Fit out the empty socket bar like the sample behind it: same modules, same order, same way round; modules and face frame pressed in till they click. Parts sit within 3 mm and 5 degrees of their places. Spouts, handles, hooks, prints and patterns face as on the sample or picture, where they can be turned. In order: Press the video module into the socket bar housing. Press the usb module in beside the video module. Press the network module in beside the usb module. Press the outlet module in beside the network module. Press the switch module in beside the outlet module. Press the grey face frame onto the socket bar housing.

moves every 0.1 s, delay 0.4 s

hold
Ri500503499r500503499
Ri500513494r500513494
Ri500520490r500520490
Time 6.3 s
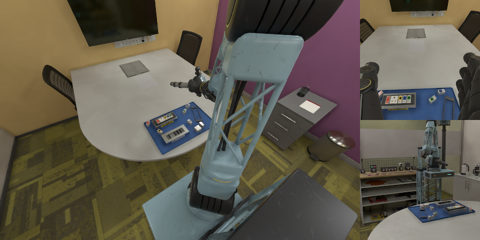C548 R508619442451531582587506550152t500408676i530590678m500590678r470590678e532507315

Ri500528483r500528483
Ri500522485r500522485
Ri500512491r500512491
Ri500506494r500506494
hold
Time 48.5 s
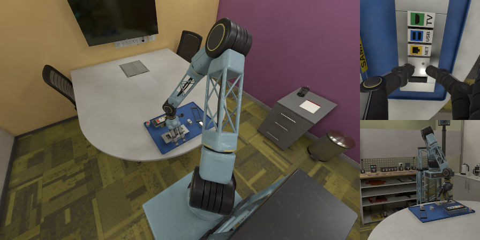C548 R484708406500600500555500416021t500477675i530616664m500521678r470616665e539542375

R473496515509509506500e474494494
R478499513508508506500e478497497
R478500513507508506500e473497496
R474501513506509506500e466498496
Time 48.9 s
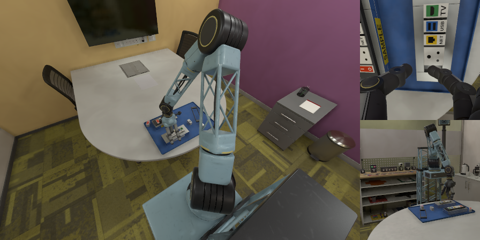C548 R475702411495599512545513412029t500473676i530624657m500525678r470624657e531535369

R465502519504512507500e465504502
R460504523502513507500e477513512
R464505523497512504500e498521522
R471504519494510501500e511526527
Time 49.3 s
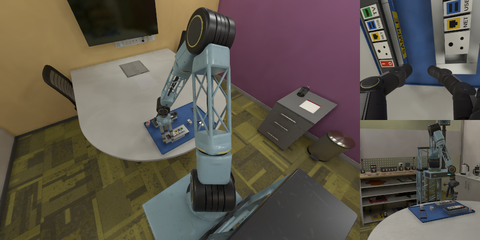C548 R466701417489596524533526409028t500473676i530625657m500525678r470624657e521534368

R474504517492510500500
R471505519490510498500
R466506522486512495500
R463506522485512494500
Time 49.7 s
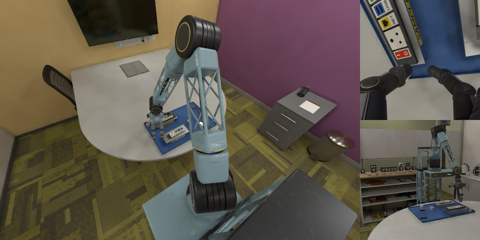C548 R451703425486596525515527405028t500473676i530625657m500525678r470624657e513538372

R466506519487510495500e488547530
R474504514491508496500e488536521
R488503509
R496501503499501499500
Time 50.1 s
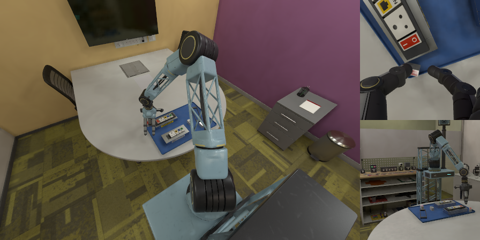C548 R438705433494599511501511401028t500473676i530625657m500525678r470624657e516553385

R500500499
hold
R500502501
R499507501
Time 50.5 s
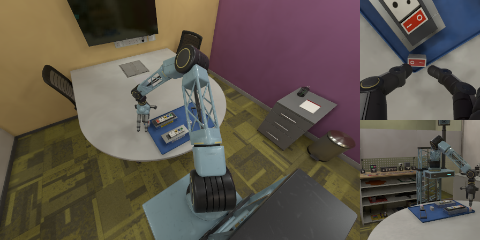C549 R430706437500600500492499400028t500473676i530625657m500525678r470624657e511567394

R499513502
R499515502
R500512502
R500508501
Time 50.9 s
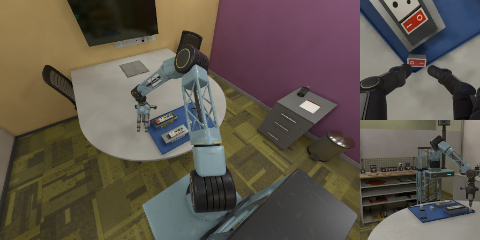C548 R430707438500600500492500400028t500473676i530625657m500525678r470624657e511568394

R500505500
hold
R501501500
hold
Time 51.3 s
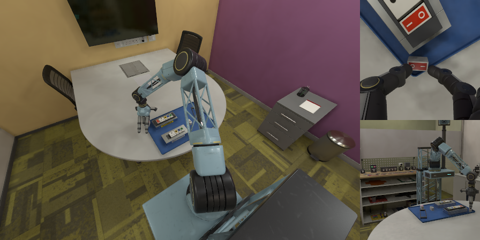C548 R430712438500600500492500400028t500473676i530625657m500525678r470624657e510571396

hold
hold
Rt500502500m500498500
Rt500505500m500494500
